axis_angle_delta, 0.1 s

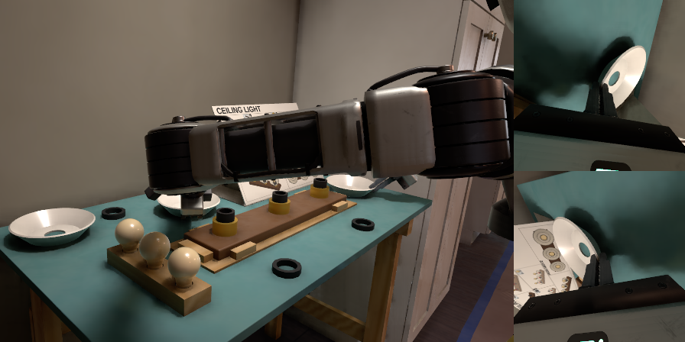R 585 -399 29, 60 35 -72, -63 -35 -70, 4. L 656 213 30, 64 -27 -72, 67 -27 69, 4. Base. Camera -144 591 367, 79 -56 -25, -57 -82 6

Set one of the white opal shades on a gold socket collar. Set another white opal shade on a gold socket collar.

right position: -0.2 0.7 1.9; rotation: -0.92 0.17 0.35 0.4; gripper: 0.0
left position: -0.8 0.2 2.0; rotation: 0.63 -0.33 -0.70 0.7; gripper: 0.0
base: 0.0 0.0 0.0
